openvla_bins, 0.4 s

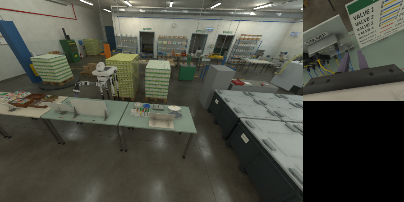R -1366 -77 1888, -20 98 -2, -95 -19 25, 25. Base. Camera 1331, 3 -83 -55

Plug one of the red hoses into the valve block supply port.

69 122 173 126 173 159 58 128 128 128
